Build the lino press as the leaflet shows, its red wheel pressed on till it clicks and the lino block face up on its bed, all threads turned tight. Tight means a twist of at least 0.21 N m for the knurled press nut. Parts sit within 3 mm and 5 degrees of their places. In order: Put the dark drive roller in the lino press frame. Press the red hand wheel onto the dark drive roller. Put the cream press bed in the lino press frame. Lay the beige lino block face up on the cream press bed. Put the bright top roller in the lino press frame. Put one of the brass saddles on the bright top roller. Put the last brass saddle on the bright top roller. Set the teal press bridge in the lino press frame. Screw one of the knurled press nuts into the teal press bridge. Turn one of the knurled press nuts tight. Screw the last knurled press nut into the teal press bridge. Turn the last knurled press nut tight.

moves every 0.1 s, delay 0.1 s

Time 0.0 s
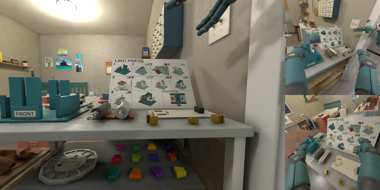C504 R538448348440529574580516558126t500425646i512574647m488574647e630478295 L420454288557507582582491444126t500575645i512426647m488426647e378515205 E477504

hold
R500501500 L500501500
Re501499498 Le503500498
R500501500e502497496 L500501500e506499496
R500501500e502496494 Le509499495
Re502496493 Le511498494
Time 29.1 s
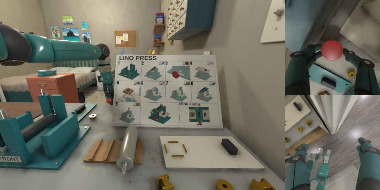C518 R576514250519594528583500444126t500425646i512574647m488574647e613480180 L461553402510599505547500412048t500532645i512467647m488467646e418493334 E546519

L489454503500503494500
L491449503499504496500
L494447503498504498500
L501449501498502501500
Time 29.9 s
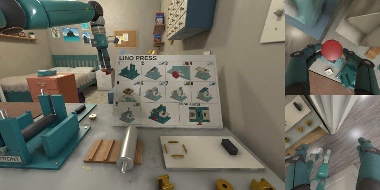C518 R576514250519594528583500444126t500425646i512574647m488574647e613480180 L461514402509600503545498411048t500532645i512467647m488467646e421475337 E546519

L507488497501496502500e505499502
L503495499
hold
hold
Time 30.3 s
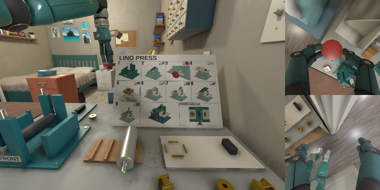C518 R576514250519594528583500444126t500425646i512574647m488574647e613480180 L463510401508600504548500412048t500532645i512467647m488467646e422474338 E546519

hold
B499501501
B495504506
B488510516
B480516528
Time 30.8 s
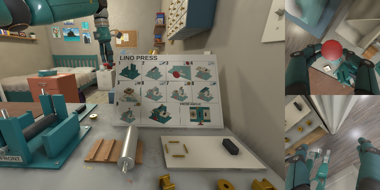C518 R576514250519594528583500444126t500425646i512574647m488574647e613480180 L463510401507600504548500412048t500532645i512467647m488467646e422474338 E546519

B472522538
B466527546
B462531551
B460532554
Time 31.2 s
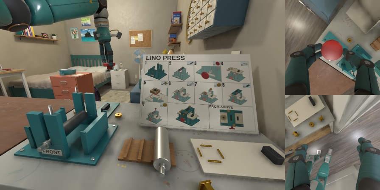C518 R576514250519594528583500444126t500425646i512574647m488574647e613480180 L463510401507600504548500412048t500532645i512467647m488467646e422474338 E546519

B460531554
B461529552
B465526546
B471522539
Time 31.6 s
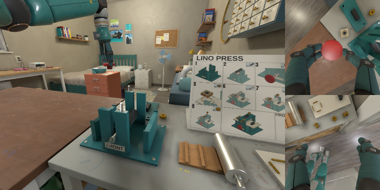C518 R576514250519594528583500444126t500425646i512574647m488574647e612480182 L463510401508600504548500412048t500532645i512467647m488467646e418474336 E546519

B479517529
L503500500 B488511518
hold
hold
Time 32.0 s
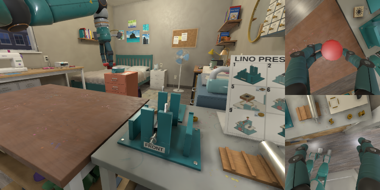C518 R576514250520594528583500444126t500425646i512574647m488574647e614480180 L463510401508600504548500412048t500532645i512467647m488467646e423475338 E546519

hold
hold
hold
hold
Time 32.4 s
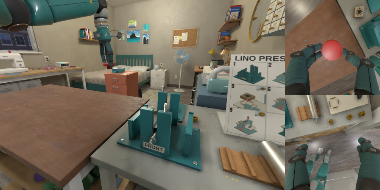C518 R576514250519594528583500444126t500425646i512574647m488574647e613480180 L463510401508600504548500412048t500532645i512467647m488467646e422474338 E546519

hold
hold
hold
hold
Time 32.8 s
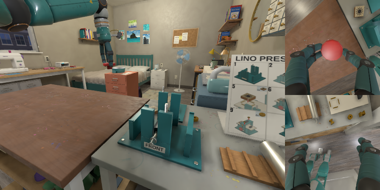C518 R576514250519594528583500444126t500425646i512574647m488574647e613480180 L463510401508600504548500412048t500532645i512467647m488467646e422474338 E546519

L500502497501500498500
L500505494502500495500
L499510488504500491500e467501486
L499513483505499487500e457498480
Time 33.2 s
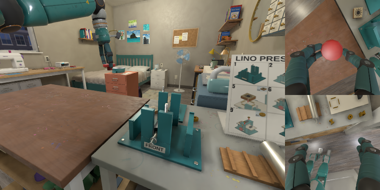C518 R576514250519594528583500444126t500425646i512574647m488574647e613480180 L463512400513599506548499412048t500532645i512467647m488467646e419475336 E546519

L500514480505499486500e457501477
L502514481504499486500e464510478
L502514482504499486500e469520478
L500514482504499486500
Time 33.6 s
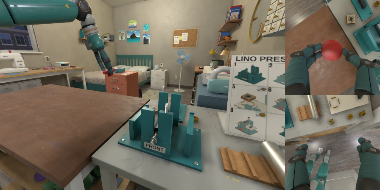C518 R576514250519594528583500444126t500425646i512574647m488574647e613480180 L464519391534593515549496413048t500532645i512467647m488467646e398479325 E546519

L498517476506499484500
L498523468508498481500
L498523461510496479500
L498524455512495479500
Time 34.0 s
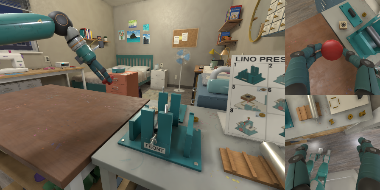C518 R576515250519594528583500444126t500425646i512574647m488574647e613481180 L465526380554580525550493414048t500532645i512467647m488467646e388492313 E546519

L498524450514494480500
L499523446516495481500
L502522445516495482500
L506522446514495481500e515543404
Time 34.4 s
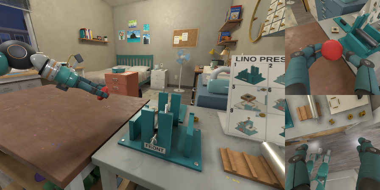C518 R576515250519594528583500444126t500425646i512574647m488574647e613481180 L465536359571554545555497417048t500532645i512467647m488467646e378516280 E546519

L512521448512493481500e527534409
L520520451509490482500
L527517454506487483500
L533516456504484484500
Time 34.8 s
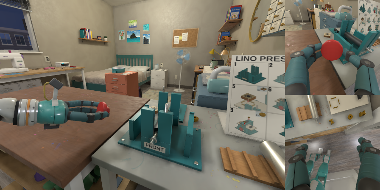C518 R576514250519594528583500444126t500425646i512574647m488574647e613480180 L473544335574522564567493426048t500532645i512467647m488467646e394533232 E546519

L538514459503483484500
L539513462503483485500
L536515464502483487500e509498488
L536515464502483487500e514506497
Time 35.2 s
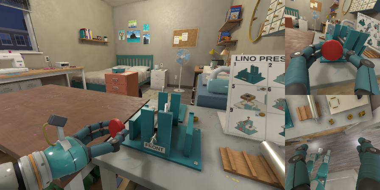C518 R576514250519594528583500444126t500425646i512574647m488574647e613480181 L487549320560506580579482442048t500532645i512467647m488467646e406533216 E546519

L535512467503485488500e523512500
L529508474503488491500e525513502
L521506483503491493500e520512505
L512504492502495496500e511509507
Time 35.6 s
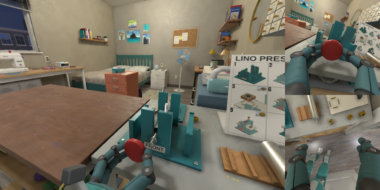C518 R576514250519594528583500444126t500425646i512574647m488574647e613480181 L501553307541494591586471459048t500532645i512467647m488467646e414536215 E546519

L506502498500498498500e505505505
L502501500e501502503
hold
hold
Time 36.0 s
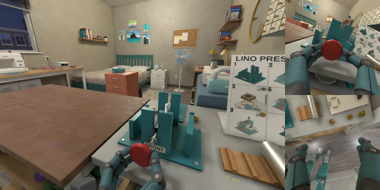C518 R576514250519594528583500444126t500425646i512574647m488574647e613480180 L503554306538492592587469461048t500532645i512467647m488467646e418539217 E546519

Lt500463485i500532489m500532489
L501499501
L503499501501499500500e501504506
L504499502e501505508
L505500502500499500500e502505507
L505500502e503505507
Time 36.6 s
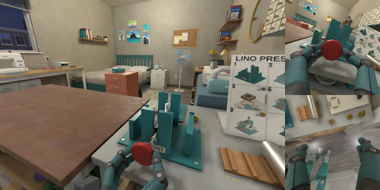C518 R576514250519594528583500444126t500425646i512574647m488574647e613480180 L504553307538491592587469462048t500533645i512467647m488467646e418540219 E546519

L505500502500499500500e503505507
L505499502e504504505
L505499502
L504500503
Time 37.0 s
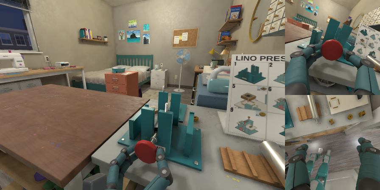C518 R576514250519594528583500444126t500425646i512574647m488574647e613480181 L506553308536491593588469463048t500533645i512467647m488467646e419542222 E546519

L502500504
L502500505
L502500505e501504508
L502500505e501504509
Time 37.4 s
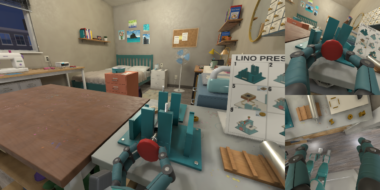C518 R576514250519594528583500444126t500425646i512574647m488574647e613480181 L507553309536491593588469463048t500533645i512467646m488467646e421543222 E546519

L502500505
L502500505
L502500504
hold
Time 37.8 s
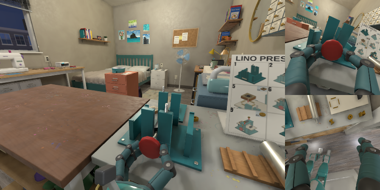C518 R576514250519594528583500444126t500425646i512574647m488574647e613480180 L508553311536491593588469463048t500533645i512467646m488467646e421544225 E546519

hold
hold
L502500503
L503500506
L503500508e504504507
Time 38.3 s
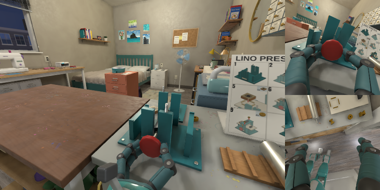C518 R576514250519594528583500444126t500425646i512574647m488574647e613480181 L509553312536491593588469463048t500533645i512467646m488467646e422545225 E546519

L505500511e503505511
L505500512t500462484i500531491m500530491e505505510
L505500513e506505508
L505500514
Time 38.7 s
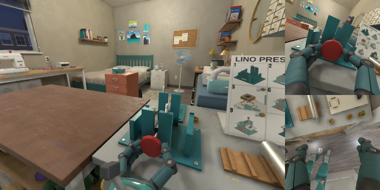C518 R576514250519594529583500444126t500425646i512574647m488574647e613480181 L509553313536491593588469463048t500532645i512467646m488467646e422546228 E546519

L505500512
L503500508
L501500504
L500500501
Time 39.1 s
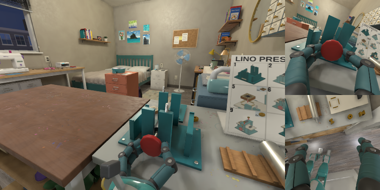C518 R576514250519594529583500444126t500425646i512574647m488574647e613480181 L509553313536491593588469463048t500532644i512467646m488467646e422546228 E546519

L499500498
L499500497
L499500497
hold
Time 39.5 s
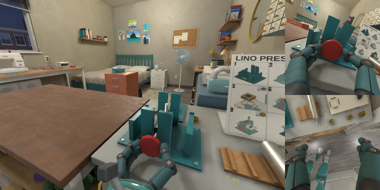C518 R576514250519594528583500444126t500425646i512574647m488574647e613480180 L509553312536491593588469463048t500532645i512466647m488467646e421545226 E546519

L499500498
hold
hold
R504502501t500508500i500492500m500492500 L499500498t500480495i500517497m500517497
R510505504500499500500t500512500i500488500m500488500 L499500497t500499500i500501500m500501500
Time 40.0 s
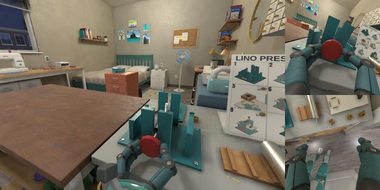C518 R576514250519594528583500444126t500425646i512574647m488574647e613480180 L509553312536491593588469463048t500532645i512466647m488467646e421545226 E546519

R520509508500498500500t500511500i500489500m500489500 L498500497t500501500i500499500m500499500
R528513511500498500500t500509499i500490499m500490499 L498500496t500502500i500497500m500497500
R539518515501497500500t500507500i500489500m500489500 L498500495t500503500i500497500m500497500
R546523518501496500500t500506500i500489500m500489500 L497499495t500506500i500495500m500495500
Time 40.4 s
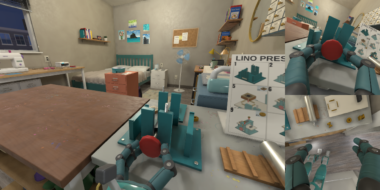C518 R586519254518594529585500447103t500439646i512559647m488559647e613483175 L508553311536491593588469463054t500535645i512464647m488464647e420544226 E546519

R550524520501496499500t500506500i500488500m500488500 L494495496500501499500t500506500i500496500
R553525521501496499500t500507500i500489500m500489500 L491490498500503497500m500497500
R553525522501495499500t500507500i500489500m500489500 L486482503500507494500i500499500
R552525522500495499500t500508500i500488500m500488500 L482474510499510492500
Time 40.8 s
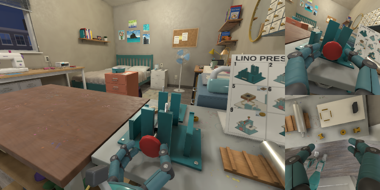C518 R605528262517594530587500451085t500445646i512547647m488547647e612486173 L506550309538491592586467461063t500541645i512460647m488460647e416543226 E546519

R552524522500496499500t500508500i500488500m500488500 L479466520499513491500
R553524522501496499500t500509500i500488500m500488500 L478460528499516489500
R552524521501496499500t500509500i500495500m500495500 L478457532499517489500
R549522521501496499500t500509500i500495500m500495500 L478455533500517489500
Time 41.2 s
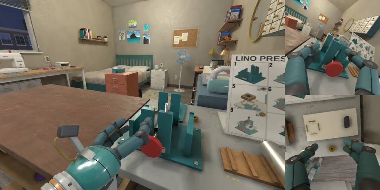C518 R628539272515594531590500457062t500454646i512534647m488534647e612490179 L497537317553486584572456447064t500541645i512460647m488460647e400538235 E546519

R541519518501496499500t500511500 L478455533500518489500
R533515515t500503499i500496499m500496499 L479457533500518490500
R523509511501499499500t500515497i500487497m500487497 L480459534501517491500e460443571
R513505507501499499500t500505500i500499500m500499500 L482464535502517492500e469432572
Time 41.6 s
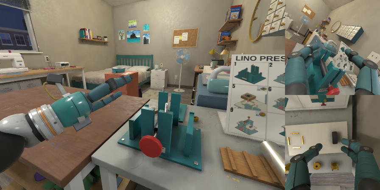C518 R646548279513594533592500462047t500465646i512530647m488530647e610492191 L488517331571477567548446431064t500541645i512460647m488460647e380524259 E546519

R506503503t500512498i500493499m500493499 L488475538503516495500e484436567
Rt500498501i500506501m500506501 L494488541504514499500e499447559
R500500500500500500500 L500502545506511504500e511462555
L505514548508509508500
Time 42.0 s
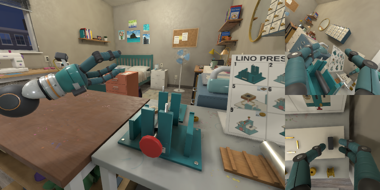C518 R650549281514593534593500463032t500474644i512524646m488524646e609493194 L483506347583470547527447420064t500541645i512460647m488460647e372497288 E546519

L509521550509507510500
L510526551509506512500
L510525548509504513500
L509522543507502514500
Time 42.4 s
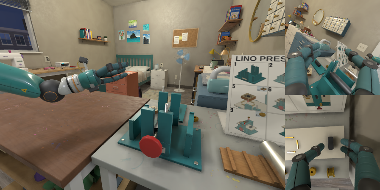C518 R650549281513593533593500463041t500470645i512529646m488529646e609493194 L486515368592477532522462410064t500541645i512460647m488460647e383489309 E546519

L508516534503497515500
L507509525499492516500
L505501513494488518500
L504495505491485518500
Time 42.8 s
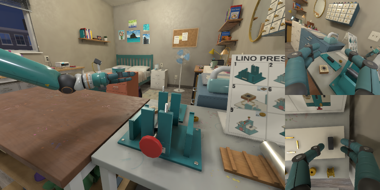C518 R650549281513593533593500463041t500470645i512529646m488529646e609493194 L489523383594496534532472409064t500541645i512460647m488460647e390487317 E546519

L504494498491486516500
L503495496491488514500
L502495497491489513500e495548481
L502494497490488514500e506540492
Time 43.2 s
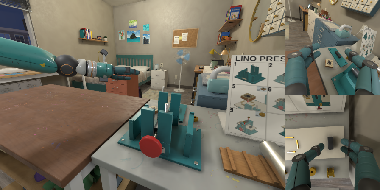C518 R650549281513593533593500463041t500470645i512529646m488529646e609493194 L491521385583523551556472422064t500541645i512460647m488460647e385488311 E546519

L503492499488484516500e515522507
L503492499486482518500e521503521
L503491499484482518500e527487531
L503493499484482518500e531475536
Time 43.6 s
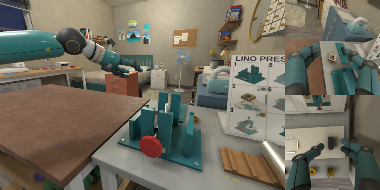C518 R650549281513593533593500463041t500470645i512529646m488529646e609493194 L492518384559553561579475444064t500541645i512460647m488460647e393497317 E546519

L503492499484482517500e536469537
L503493499483482517500e541472535
L502491500483482516500e546481531
L503491500484484514500e545485525
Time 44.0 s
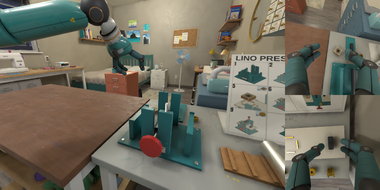C518 R650549281513593533593500463041t500470645i512529646m488529646e609493194 L493515383531575558594485469064t500541645i512460647m488460647e405488328 E546519

L503494499486487511500e537489518
L502494500490490508500
L502497500494494505500
L501497500497497503500
